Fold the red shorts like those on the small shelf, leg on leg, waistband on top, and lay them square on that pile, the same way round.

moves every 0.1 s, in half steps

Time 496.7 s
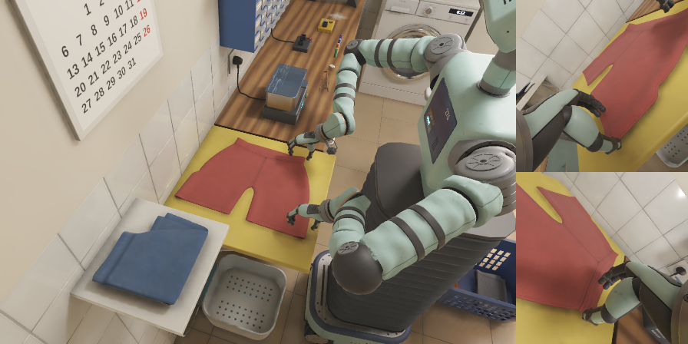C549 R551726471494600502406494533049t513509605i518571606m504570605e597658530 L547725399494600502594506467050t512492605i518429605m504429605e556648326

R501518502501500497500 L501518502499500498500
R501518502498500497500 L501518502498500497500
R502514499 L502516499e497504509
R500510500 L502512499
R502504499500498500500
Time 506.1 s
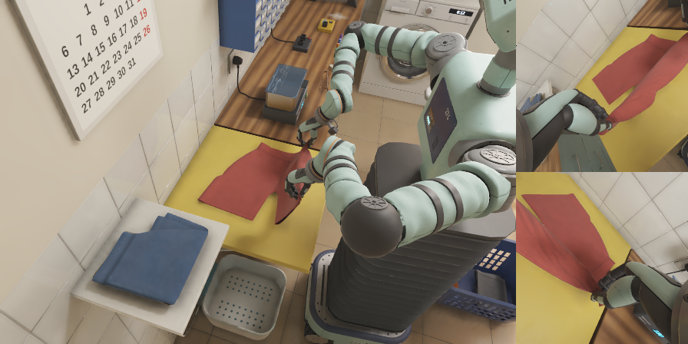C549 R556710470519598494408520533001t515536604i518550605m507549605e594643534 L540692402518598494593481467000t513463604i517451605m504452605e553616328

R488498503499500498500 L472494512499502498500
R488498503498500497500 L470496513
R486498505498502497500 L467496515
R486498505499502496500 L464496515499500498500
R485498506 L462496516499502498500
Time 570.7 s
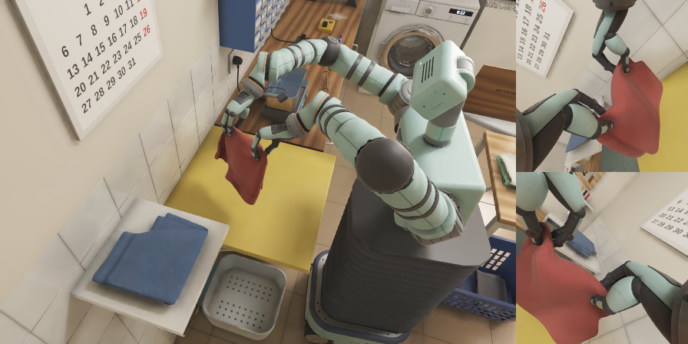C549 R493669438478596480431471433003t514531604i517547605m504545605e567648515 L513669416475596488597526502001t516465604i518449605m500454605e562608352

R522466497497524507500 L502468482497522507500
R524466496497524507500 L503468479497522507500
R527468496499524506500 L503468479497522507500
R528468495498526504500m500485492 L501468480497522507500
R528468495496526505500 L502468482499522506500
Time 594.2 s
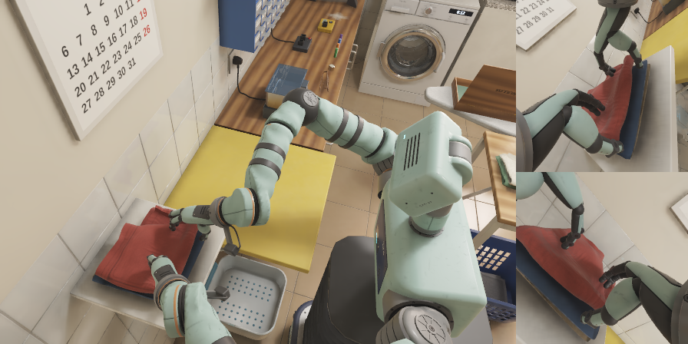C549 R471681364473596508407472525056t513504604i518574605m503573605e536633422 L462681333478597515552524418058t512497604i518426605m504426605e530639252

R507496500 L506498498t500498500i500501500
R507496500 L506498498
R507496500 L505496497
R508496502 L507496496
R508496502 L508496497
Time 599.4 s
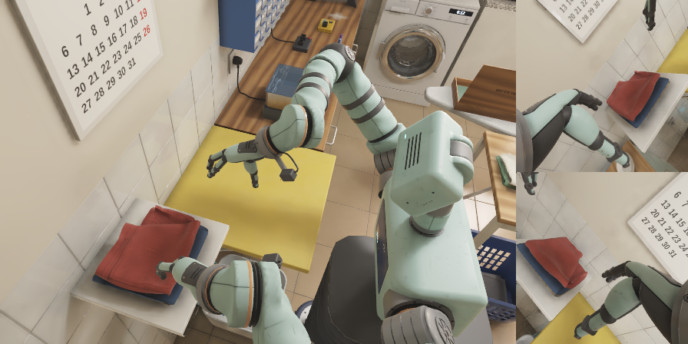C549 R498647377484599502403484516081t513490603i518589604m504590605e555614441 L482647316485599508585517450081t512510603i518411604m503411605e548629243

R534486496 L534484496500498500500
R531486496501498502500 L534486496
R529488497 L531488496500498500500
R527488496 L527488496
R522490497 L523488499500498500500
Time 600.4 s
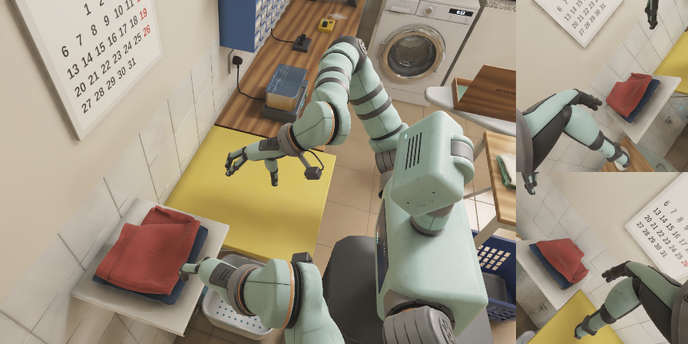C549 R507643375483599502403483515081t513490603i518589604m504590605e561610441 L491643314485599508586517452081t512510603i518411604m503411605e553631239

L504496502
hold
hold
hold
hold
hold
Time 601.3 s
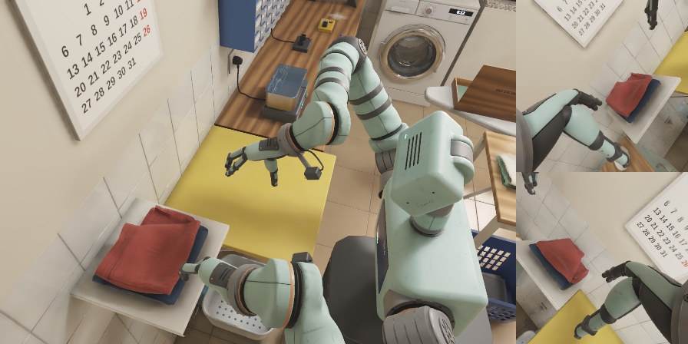C549 R507643375484599502403483515081t513490603i518589604m504590605e561610441 L491643314485599508586517452081t512510603i518411604m503411605e553631239

done
